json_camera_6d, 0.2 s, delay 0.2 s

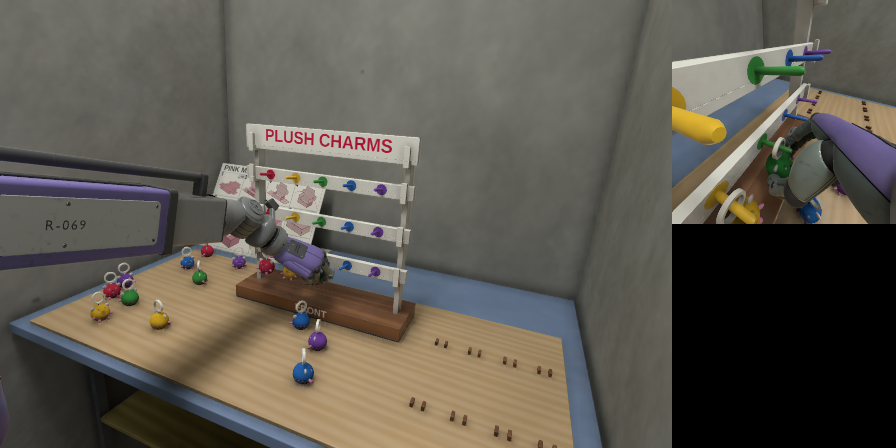R -50 118 951, 12 64 76, 96 13 -25, 31, tips 15 24 122, 24 70 123, 7 70 122, -8 28 64, -17 31 56. Base. Camera 515, 4 -95 -30
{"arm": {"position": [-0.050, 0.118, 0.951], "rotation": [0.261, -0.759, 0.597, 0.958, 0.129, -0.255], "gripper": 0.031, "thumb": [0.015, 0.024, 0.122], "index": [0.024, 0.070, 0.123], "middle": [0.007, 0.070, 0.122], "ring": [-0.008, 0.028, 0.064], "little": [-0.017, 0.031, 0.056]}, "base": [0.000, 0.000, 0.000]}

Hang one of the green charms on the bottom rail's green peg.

{"arm": {"position": [-0.048, 0.122, 0.959], "rotation": [0.263, -0.758, 0.597, 0.958, 0.129, -0.258], "gripper": 0.030, "thumb": [0.015, 0.023, 0.122], "index": [0.024, 0.071, 0.123], "middle": [0.006, 0.071, 0.122], "ring": [-0.008, 0.029, 0.064], "little": [-0.017, 0.031, 0.057]}, "base": [0.000, 0.000, 0.000]}
